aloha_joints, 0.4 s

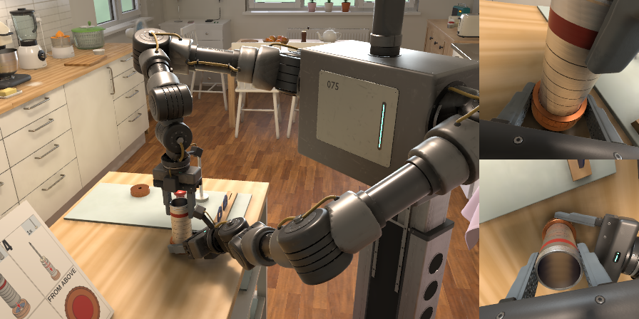R joints 104 43 -116 126 -71 -1 134, 423 -284 109, 0 0 -100, -61 79 0, 50. L joints 66 -10 -121 82 11 -25 -101, 423 -284 17, 25 -87 -42, -96 -27 0, 65. Torso joints 784. Base. Camera 865 628 696, -52 -75 -41, -82 58 -2
[1.161, -0.167, -2.115, 1.431, 0.184, -0.429, -1.764, 0.59, 1.820, 0.745, -2.016, 2.208, -1.246, -0.012, 2.339, 0.46, 0.784, 0.000, 0.000, 0.000]

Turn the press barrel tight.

[1.156, -0.169, -2.114, 1.434, 0.187, -0.451, -1.764, 0.50, 1.820, 0.745, -2.016, 2.207, -1.246, -0.012, 2.355, 0.66, 0.784, 0.000, 0.000, 0.000]
